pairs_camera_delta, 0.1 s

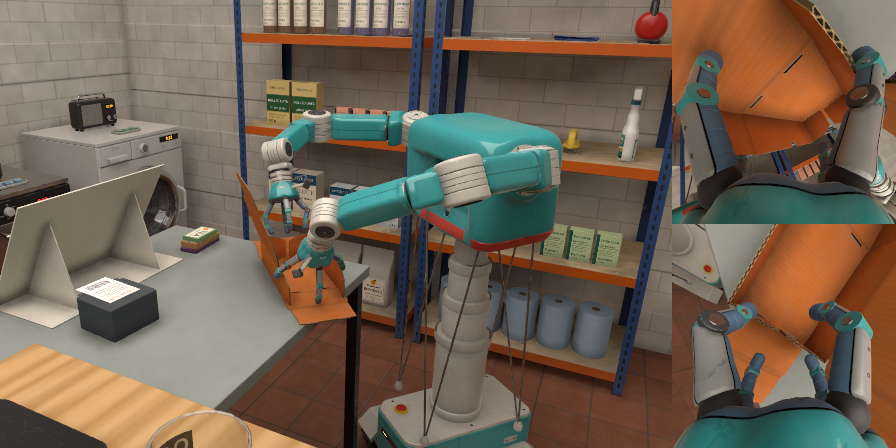R -130 11 1544, 15 99 -7, -98 14 -17, 79, tips 0 -45 123, 43 0 123, 0 47 123, -44 0 123. L -62 115 1353, -20 59 79, -95 9 -31, 126, tips 0 82 117, 79 0 119, 0 -80 118, -75 0 121. Base. Camera 1424, 2 -94 -34

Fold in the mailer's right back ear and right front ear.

R: position x=-2 y=-2 z=+12 rotation rx=-1.2 ry=+4.2 rz=-1.4 grip=+1 thumb thumb_x=+0 thumb_y=-2 thumb_z=+0 index index_x=+3 index_y=+0 index_z=+0 middle middle_x=+0 middle_y=-1 middle_z=+0 ring ring_x=-4 ring_y=+0 ring_z=+0 | L: position x=+0 y=-1 z=+0 rotation rx=+0.0 ry=+0.0 rz=+0.1 thumb thumb_x=+0 thumb_y=-8 thumb_z=+4 index index_x=-8 index_y=+0 index_z=+4 middle middle_x=+0 middle_y=+8 middle_z=+4 ring ring_x=+7 ring_y=+0 ring_z=+3 | base forward=+0 left=+0 turn_left=+0.0
